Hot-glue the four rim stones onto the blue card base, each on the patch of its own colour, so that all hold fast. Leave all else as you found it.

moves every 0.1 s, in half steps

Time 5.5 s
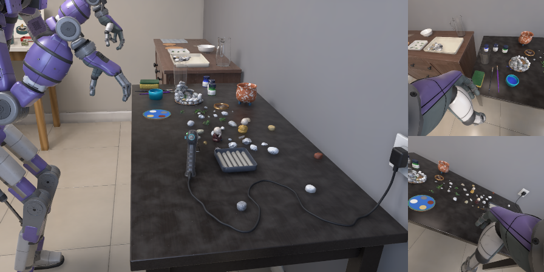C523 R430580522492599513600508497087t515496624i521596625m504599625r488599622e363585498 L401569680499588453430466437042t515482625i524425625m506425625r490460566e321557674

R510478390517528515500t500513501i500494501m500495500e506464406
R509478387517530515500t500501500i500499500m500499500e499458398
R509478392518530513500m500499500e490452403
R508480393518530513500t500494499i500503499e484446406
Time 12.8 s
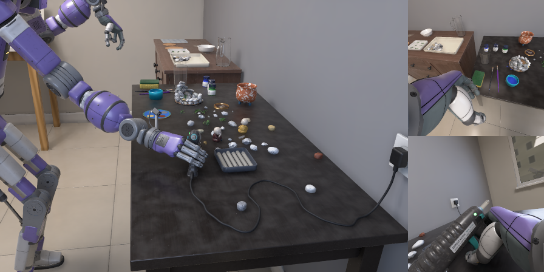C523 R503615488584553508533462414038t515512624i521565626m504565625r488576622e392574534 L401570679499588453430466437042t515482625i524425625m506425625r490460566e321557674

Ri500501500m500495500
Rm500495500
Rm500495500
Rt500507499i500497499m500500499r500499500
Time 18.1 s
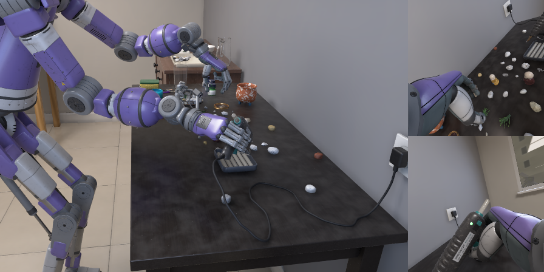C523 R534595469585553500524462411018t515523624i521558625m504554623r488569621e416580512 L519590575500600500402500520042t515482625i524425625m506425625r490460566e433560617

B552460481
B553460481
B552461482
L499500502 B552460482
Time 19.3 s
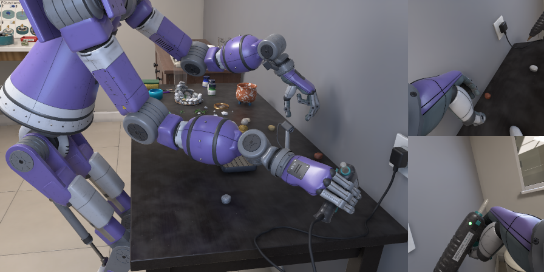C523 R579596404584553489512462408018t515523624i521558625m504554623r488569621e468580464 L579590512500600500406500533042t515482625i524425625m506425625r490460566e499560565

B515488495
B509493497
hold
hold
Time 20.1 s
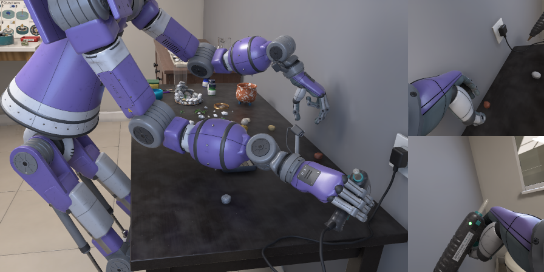C523 R581595399584553488511462408018t515523624i521558625m504554623r488569621e471580460 L585591507500600500406500534042t515482625i524425625m506425625r490460566e505560560

R483498494500502500500e483510490 L552498487
R495498497 L544498490500502500500
L527498495
hold
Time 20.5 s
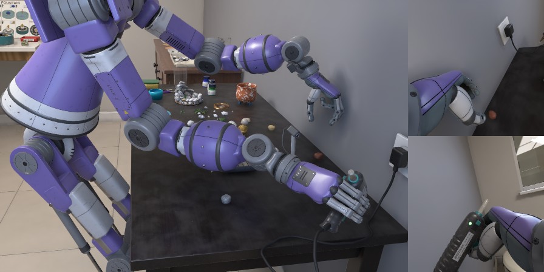C523 R579596398584553487510462408018t515523624i521558625m504554623r488569621e469581459 L593590504499600500406499535042t515482625i524425625m506425625r490460566e510555554

hold
hold
Lm500498501
Lm500497501
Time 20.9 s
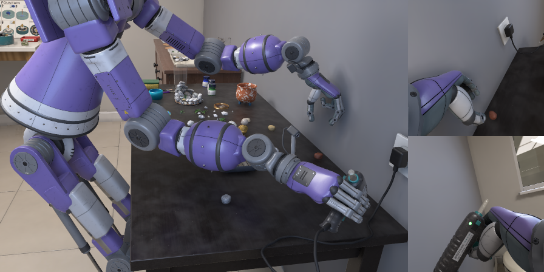C523 R579595398584553487510462408018t515523624i521558625m504554623r488569621e469581459 L594590504500600500406500535042t515482625i524425625m506426625r490460566e510555554

hold
R501498498
Lm500497500
hold
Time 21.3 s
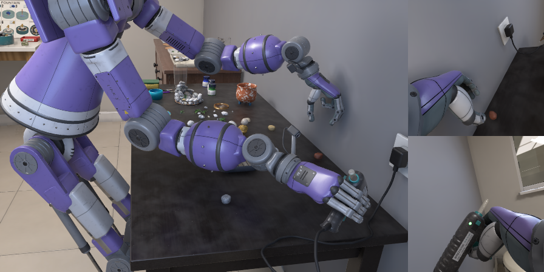C523 R580595397584553487510462408018t515523624i521558625m504554623r488569621e469581458 L594590504500600500406500535042t515482625i524425625m506425626r490460566e510555554

hold
L484514497
L467532496
L455556497m500500499
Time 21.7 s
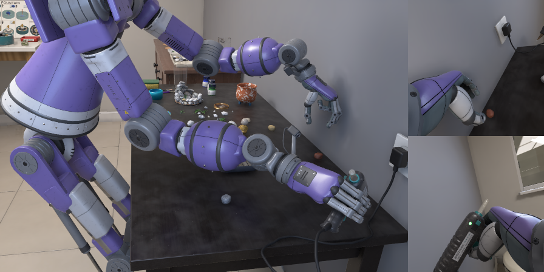C523 R580595397584553487510462408018t515523624i521558625m504554623r488569621e469581458 L591593504500600500406500535044t515482625i524425625m506423626r490460566e507558555

L463570498m500502500
L504574502m500502500
L546570510
L558566512498500499500
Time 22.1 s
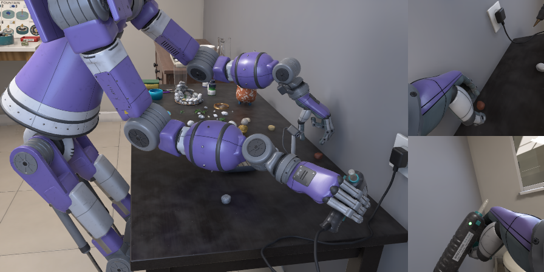C523 R580595398584553487510462408018t515523624i521558625m504554623r488569621e469581458 L590608504500600500406500535043t515482625i524425625m506424625r490460566e505562553

L546564510
L524554505
L516546508t500496499i500503500m499501500
L514530509t500494500i500505500m499504501
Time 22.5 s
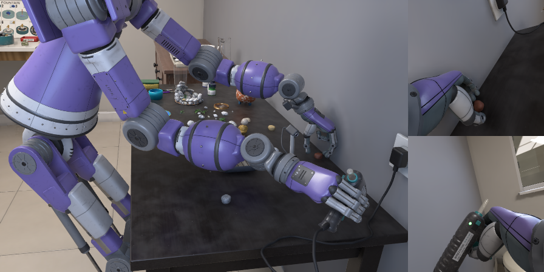C523 R579595397584553487510462408018t515523624i521558625m504554623r488569621e469581458 L595618505502600499407502536037t515481625i524425625m508434625r490460566e506561547

L512516508m499504501
Lt500495500i500505500m499504501
Lt500494500i500505500m499504501
Lt499493499i500505500m499505500
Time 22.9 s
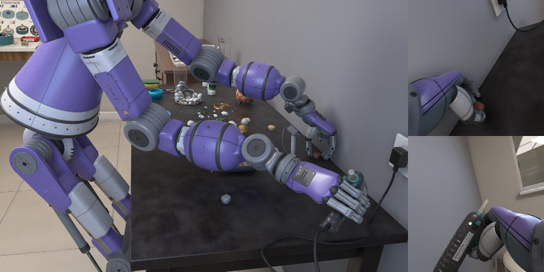C523 R579595397584553487510462408018t515523624i521558625m504554623r488569621e469581458 L596620505501600500407501536027t516478625i524432625m507441625r490460566e507560546

Lt499498499i500505500m499499500
Li500505500
Li500505500
Li500505500m500499500
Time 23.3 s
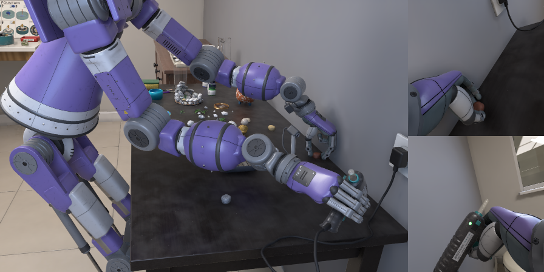C523 R579595397584553487510462408018t515523624i521558625m504554623r488569621e469581458 L596620505501600500407501536023t516478624i524438625m506442625r490460566e507560546

R502500501 Li500505500
Li500505500
Li500505500
Li500505500
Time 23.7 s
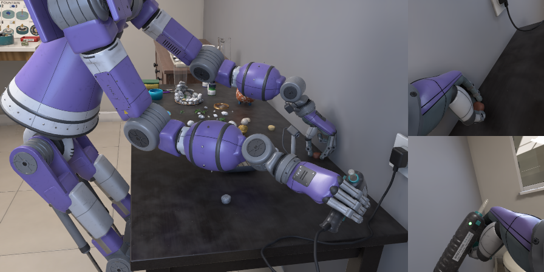C523 R579595397584553487510462408018t515523624i521558625m504554623r488569621e469581458 L596620505501600499406501535020t516478624i524444626m507442625r490460566e507560546

Li500506500
Lt499494499i499502499m500502499
L502504505t500488498i499503498m499504498r500500498
Lt500482496i498505497m499506497r500500497
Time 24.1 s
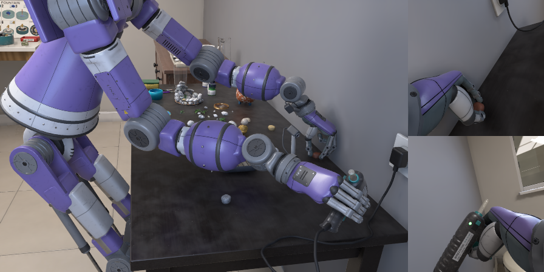C523 R579595397584553487510462408018t515523624i521558625m504554623r488569621e469581458 L596620505502600499406502535019t516478624i524446626m506443625r490460566e507560546

hold
Li499506498m500507498r500500497
Lr500500497
hold
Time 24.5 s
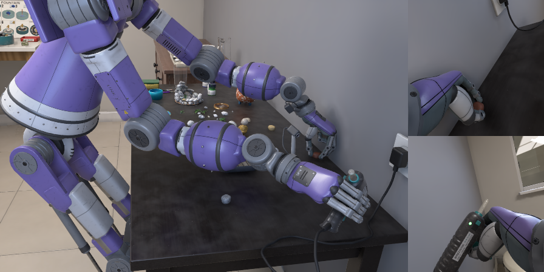C523 R579595398584553487510462408018t515523624i521558625m504554623r488569621e469581459 L596620505501600500406501535017t516477624i524446625m506443625r490460562e507560546

Lm499507497r500499497
R500500504500498500500 L503500504
R490496526496492498500e470514493 L503478504
R481492551493484497500e442524482 L498452508499502502500r500499497
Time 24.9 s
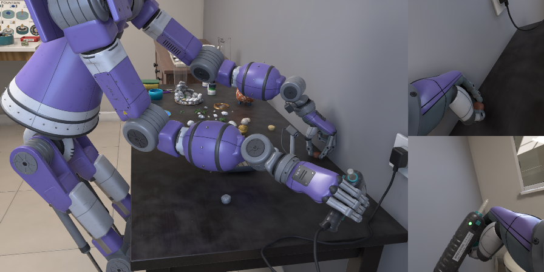C523 R579595399584552488512461409018t515523624i521558625m504554623r488569621e467583458 L596619505501600500406501535017t516477624i524446625m506443626r490459559e507560547

R473490567489478495500e428528475 L481436522499512502500
R472490575488476492500e426524470 L457442540499524502500
R468490587486472491500e422522464 L439460551501534503500
R464486596486468491500e421516456 L432470556501538503500
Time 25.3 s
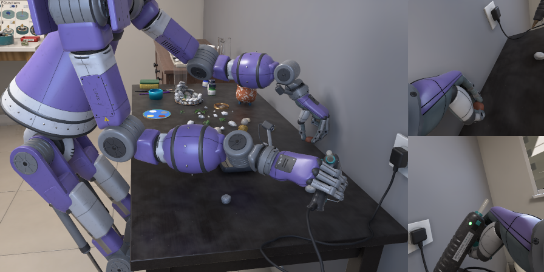C523 R573593416588548498524452416018t515523624i521557625m504554623r488569621e452588452 L589608512501600500412501548017t516476624i524446625m506443626r490458556e503562561

R461488601486468491500e426512450 L429476557499538502500
R460488605485466491500e436506444 L426476558499540502500
R461488603485466491500e447500438 L426476558501540503500
R461486601485466489500e461496429 L428476559499540502500
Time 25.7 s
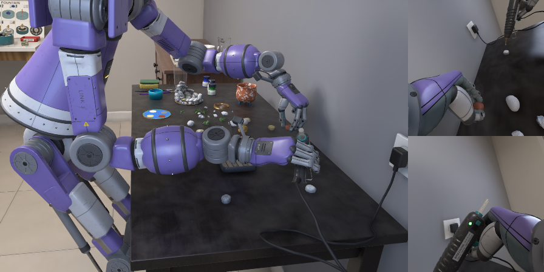C523 R566590435589543512538443427018t515523624i521557624m504554623r488569621e438589442 L576604523501600500427500568017t516476624i524446625m506443626r490458556e494561578

R462486604485466489500e475492426 L428476559499540502500
R462488604485466491500e481492447 L428476559501540503500
R464486600485466491500e487494472 L428474559501540503500
R464486600485466491500e490496484 L428478559499540502500
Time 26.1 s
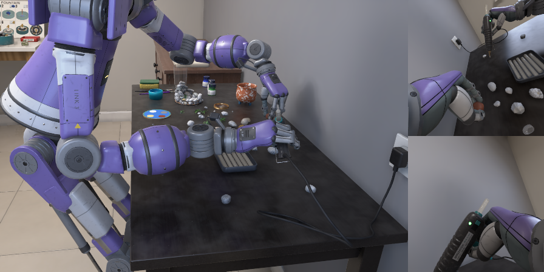C523 R557587460587539531550432447017t515523624i521557624m504553623r488569621e433588431 L559599536500600501451499587017t516476624i524446625m506443626r490458556e485556592

R462484604485466491500e496498485 L428478559499540502500
R462484604485466491500e502498486 L428476559499540502500
R464484600485468491500e508498488 L428476559501538503500
R464484600485468491500e514498493 L428476559501538503500
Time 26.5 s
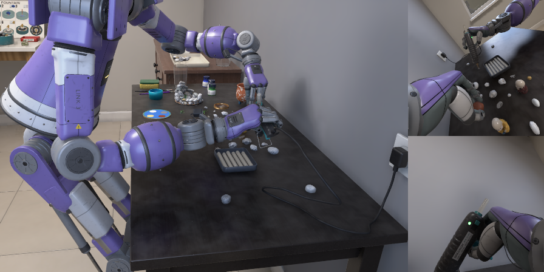C523 R549585480581538545555424465017t515523624i521557624m504553623r488569621e433587429 L546595547500600501474500597017t516476624i524446625m506443626r490458556e476548603

R464486600485468491500e517500497 L429476557501540503500
R463486602485466491500e521502503 L429476557499540502500
R465484603485466491500e524504511 L428476559499540502500
R465484603485466491500e524504520 L428478559501540503500
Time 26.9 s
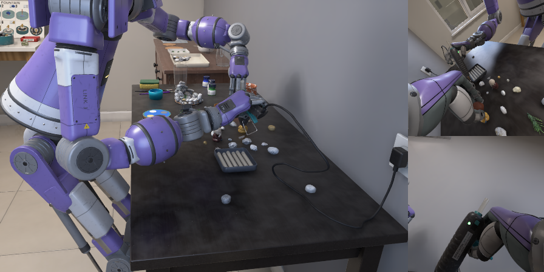C523 R540582504570538560554417489016t515524624i521556624m504553623r488569621e437588430 L530589560500600501504499600017t516476624i524446625m506443626r490458556e467538611

R464482605485466491500t501512498i500495499m500497500r500499500e521504530 L433478555502536501500
R464484605485466491500t500508498i500495499m500496500e510506549 L440480547500532500500i498507497m500508496r500499499
R464484605483466490500t500507499e501508569 L447484542499528502500
R464486600485468491500t500507499i500495499m500497500e496506580 L458488533499524502500
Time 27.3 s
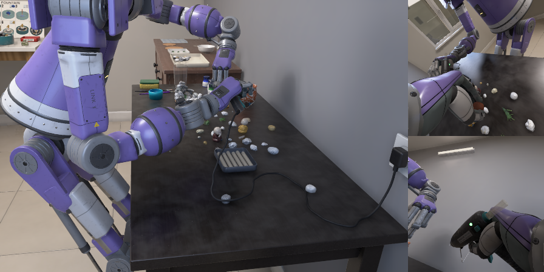C523 R532578527557541571547413512004t516532622i521552624m504550623r488568621e440589439 L517586570500600501528499596017t516477624i524446625m506443625r490457556e461523617

R470488588486472493500t500508499i500495499m500497500r500499500 L475490521t500486497i499505498m500507497
R475488572490476493500t500508498i499494498m500497500 L489496508502506501500t500489498i499504498m500506497
R480492561491480496500t500508498i499494498m500497500e518496533
R483492556491482496500i499494498m500497500e527496522 L501500498
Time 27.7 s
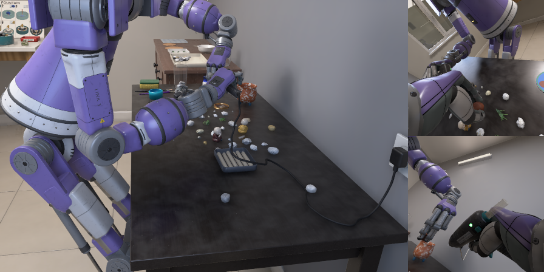C523 R526576543546544577540412527000t517535622i520549624m504547623r488567621e442589450 L514585573500600502534498594018t516477624i524446625m506443625r490457555e460517618

R488494536495488497500t499507498e519498511 Lt500488498i499504499
Rt499507498i500495499m500498500e507500503
Rt499508498i500495499
Ri500494499m500498500
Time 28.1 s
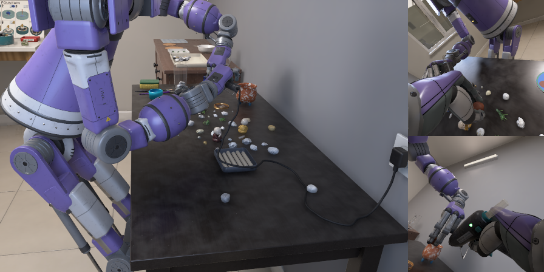C523 R524575548543545578537412531000t517536623i520548624m504544624r488567621e445589452 L514584573500600502534498594018t516477624i524446625m506443625r490457555e460517618

Rt500509498i500494498
R500500500497500501500i500493497
Rt500510497m500499499
L501500498
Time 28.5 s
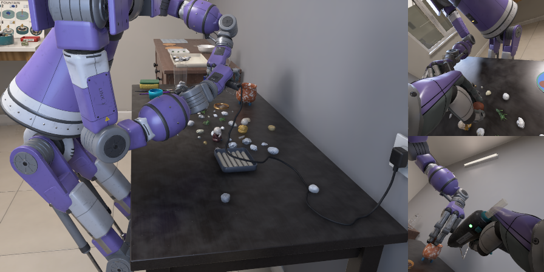C523 R524576548543546578537413531000t517536623i521547624m504543624r488567621e444589453 L514584573500600502534498594018t516477624i524446625m506443625r490457555e460517618

Rt500510497
hold
hold
hold
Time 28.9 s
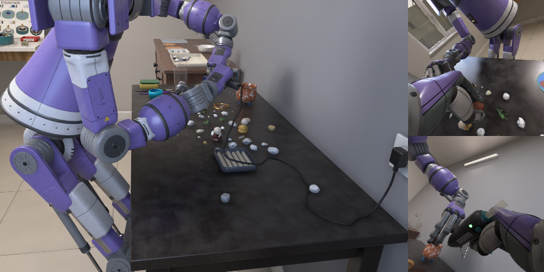C523 R524576548543546578537413531000t517537623i521547624m504543623r488567621e444589453 L514584573500600502534498594018t516477624i524446625m506443625r490457555e460518617

B499502504
B494508513
B488517526
B482524537
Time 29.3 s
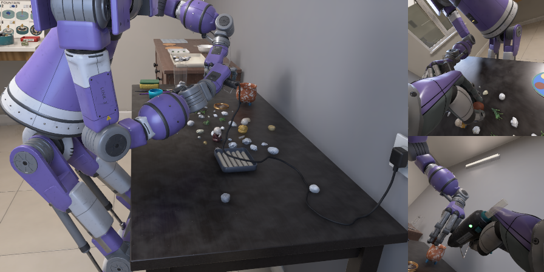C523 R521576554540546579536413532000t517537623i521547624m504543623r488567621e443589456 L510584579500600502531498595018t516477624i524446625m506443625r490457555e454518622

B478529545
B477531548
B477531548
B479529545
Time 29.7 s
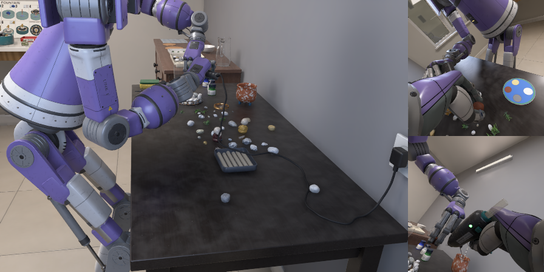C523 R503576580529546584531413537000t517537623i521547624m504543623r488567621e439589472 L489584603500600502517498598018t516477624i524446625m506443625r490457555e428517637

B482524537
B488517526
Rt501510497 B493509514
hold
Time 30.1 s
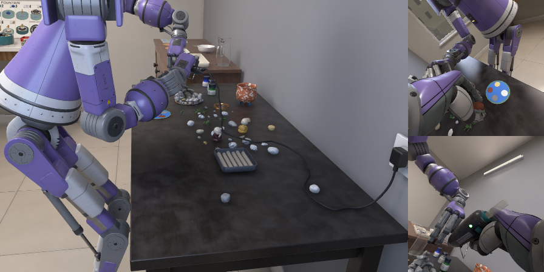C523 R490575595522546586528413540000t517537623i521547624m504543623r488567621e436589482 L474584616500600501509499600018t516477624i524446625m506443625r490457555e410517645

hold
hold
hold
hold
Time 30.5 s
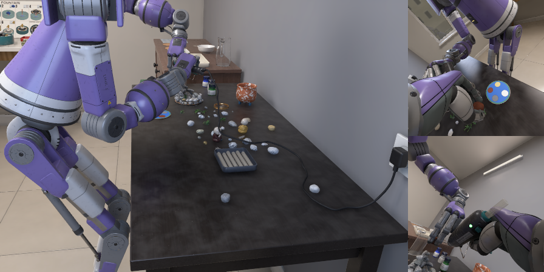C523 R491575594522546586528413540000t517537623i521548624m504543623r488567621e436589481 L474584615500600502509498600018t516477624i524446625m506443625r490457555e411518645

hold
hold
hold
hold
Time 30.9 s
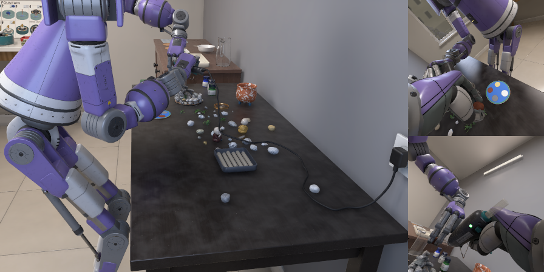C523 R490575594522546586528413540000t517537623i521548624m504543623r488567621e436589481 L474584615500600502509498600018t516477624i524446625m506443625r490457555e411518645

R508498479
R516498457 L501500498500498500500
R523500442499502502500 L511504492500490500500
R525504437499502506500e513500444 L521508483500482500500
